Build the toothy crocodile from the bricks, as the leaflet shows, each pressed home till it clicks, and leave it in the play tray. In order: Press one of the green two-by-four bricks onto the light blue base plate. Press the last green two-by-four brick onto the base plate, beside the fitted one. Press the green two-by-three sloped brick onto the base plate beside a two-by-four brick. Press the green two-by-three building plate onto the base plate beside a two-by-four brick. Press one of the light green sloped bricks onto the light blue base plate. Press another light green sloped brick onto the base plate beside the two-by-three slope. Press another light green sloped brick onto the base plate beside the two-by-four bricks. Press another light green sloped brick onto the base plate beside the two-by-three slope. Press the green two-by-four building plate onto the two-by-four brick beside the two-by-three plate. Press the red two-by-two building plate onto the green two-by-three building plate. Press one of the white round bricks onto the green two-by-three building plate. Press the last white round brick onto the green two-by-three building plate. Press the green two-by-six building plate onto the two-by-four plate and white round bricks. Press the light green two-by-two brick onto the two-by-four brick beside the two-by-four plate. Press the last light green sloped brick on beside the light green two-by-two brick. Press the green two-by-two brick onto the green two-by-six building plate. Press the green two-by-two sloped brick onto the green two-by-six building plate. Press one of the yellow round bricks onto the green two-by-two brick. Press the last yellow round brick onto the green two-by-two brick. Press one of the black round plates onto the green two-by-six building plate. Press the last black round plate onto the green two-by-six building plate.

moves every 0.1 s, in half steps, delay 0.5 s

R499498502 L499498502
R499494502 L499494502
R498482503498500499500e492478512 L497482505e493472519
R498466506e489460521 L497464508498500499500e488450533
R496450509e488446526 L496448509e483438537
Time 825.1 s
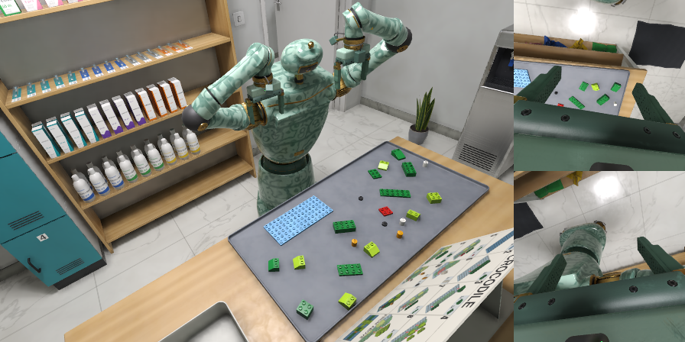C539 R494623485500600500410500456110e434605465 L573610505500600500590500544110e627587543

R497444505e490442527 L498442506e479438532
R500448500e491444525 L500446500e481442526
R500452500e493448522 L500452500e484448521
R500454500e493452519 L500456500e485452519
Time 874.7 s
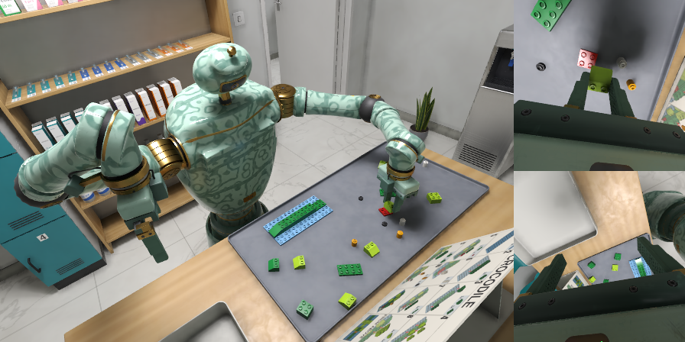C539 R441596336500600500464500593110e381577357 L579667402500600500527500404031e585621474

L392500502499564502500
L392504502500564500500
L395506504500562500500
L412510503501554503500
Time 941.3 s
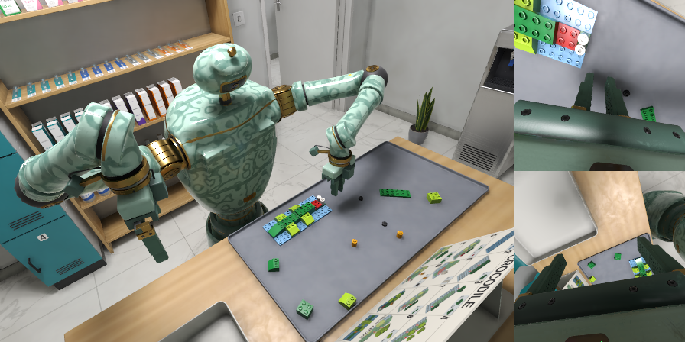C539 R441596336500600500464500593110e381577357 L548667422500600500573500568019e585598482

L599510512500468500500
L595514511501468498500
L584520509501470498500e501506503
L562522507499476497500e500502500
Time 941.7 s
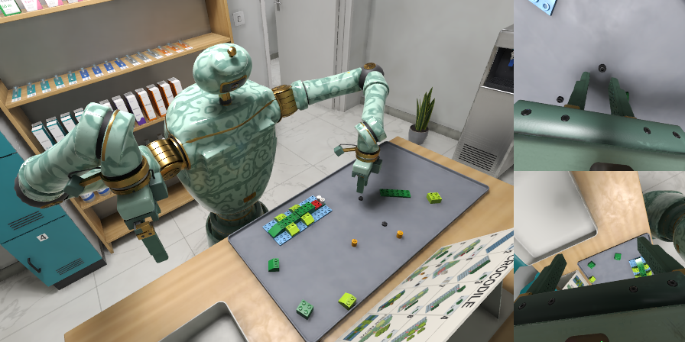C539 R441596336500600500464500593110e381577357 L570667425500600500554500584030e587601494

L537522505499484497500e501508498
L515514503
hold
hold
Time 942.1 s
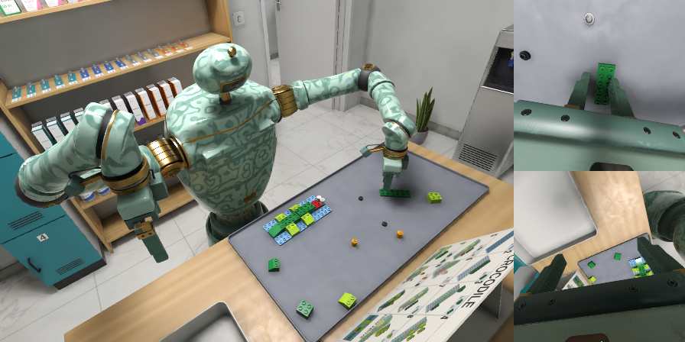C539 R441596336500600500464500593110e381577357 L590670427499600500532500595030e587603499

L497498501500500500500
L500500500
L500510500
L500522500
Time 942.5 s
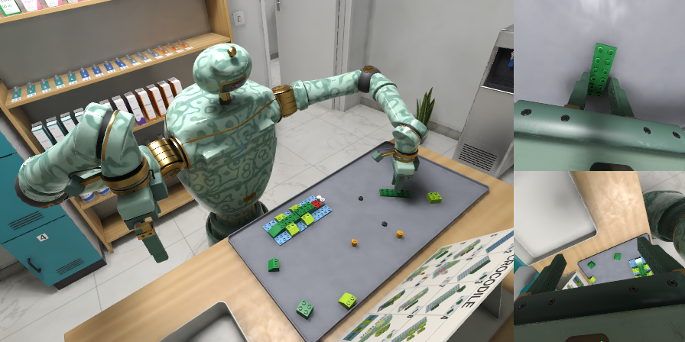C539 R441596336500600500464500593110e381578357 L597674428500600500523500597030e587605499

L499524502
L501520503
L499512502
L500506500
L500502500
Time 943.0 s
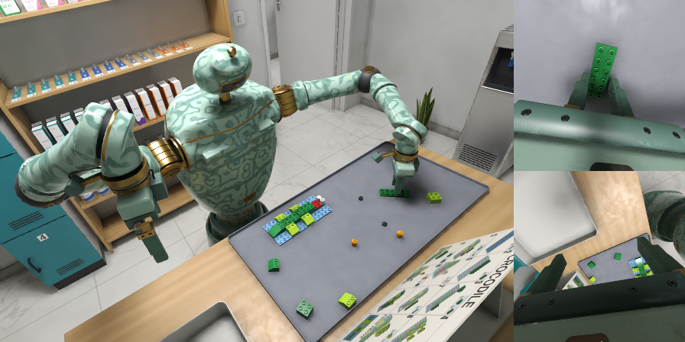C539 R441596336500600500464500593110e382577357 L597675428500600500523500597030e587605499

hold
hold
L499498502500500500470
hold
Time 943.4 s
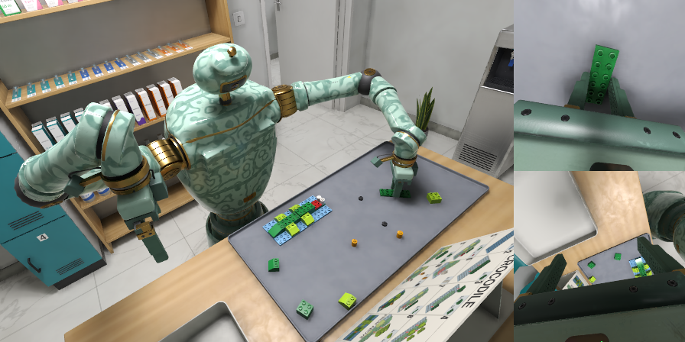C539 R441596336500600500464500593110e382577357 L597679428500600500523500597030e587607498

hold
hold
hold
hold
L500478500
